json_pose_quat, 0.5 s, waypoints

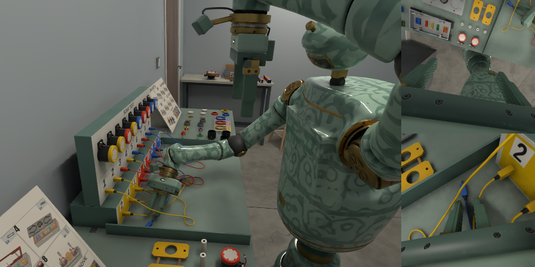R 569 -21 30, 28 65 -71, 92 -40 0, 21. L 348 220 491, 0 0 -100, 0 -100 0, 110. Base. Camera 431 711 620, -1 -93 -38, -100 0 4
{"right": {"position": [0.569, -0.021, 0.030], "rotation": [0.209, -0.774, -0.506, -0.318], "gripper": 0.021}, "left": {"position": [0.348, 0.220, 0.491], "rotation": [0.001, 1.000, 0.002, 0.000], "gripper": 0.110}, "base": [0.000, 0.000, 0.000]}

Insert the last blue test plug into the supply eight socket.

{"right": {"position": [0.579, 0.013, 0.017]}}
